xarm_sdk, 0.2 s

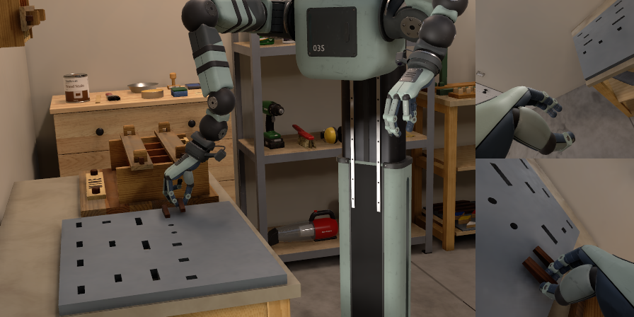R 493 -229 45, 0 0 -100, 77 -64 0, 7, tips 13 29 104, 19 48 106, 5 48 105, -9 33 53. L 473 348 269, 0 0 -100, -98 19 0, 35, tips 13 -16 104, 20 -63 105, 5 -63 105, -8 -34 55. Base. Camera 1725 906 540, -77 -59 -23, -60 80 -5
right.set_servo_cartesian([493.1, -229.5, 45.1, 179.8, 0.0, 50.2])
right.set_gripper_position(74)
right.move_thumb(13.0, 28.6, 103.9)
right.move_index(19.2, 48.3, 105.5)
right.move_middle(5.2, 48.2, 105.1)
right.move_ring(-8.8, 33.5, 53.2)
left.set_servo_cartesian([473.4, 347.7, 269.1, -179.8, 0.1, -100.7])
left.set_gripper_position(364)
left.move_thumb(12.8, -15.8, 104.1)
left.move_index(19.8, -62.6, 105.3)
left.move_middle(5.2, -63.3, 105.4)
left.move_ring(-8.2, -33.9, 55.0)
base.move(0.0, 0.0, 0.0)

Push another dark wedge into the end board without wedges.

right.set_servo_cartesian([493.4, -229.0, 66.0, 179.9, 0.0, 50.2])
right.set_gripper_position(0)
right.move_thumb(14.0, 43.1, 98.9)
right.move_index(17.8, 39.4, 102.1)
right.move_middle(4.7, 39.9, 101.1)
right.move_ring(-8.8, 33.5, 51.3)
left.set_servo_cartesian([473.2, 347.6, 269.2, -179.8, 0.2, -100.7])
left.set_gripper_position(363)
left.move_thumb(12.9, -15.8, 104.1)
left.move_index(19.8, -62.2, 105.3)
left.move_middle(5.2, -62.7, 105.4)
left.move_ring(-8.3, -33.9, 55.1)
base.move(0.0, 0.1, 0.0)
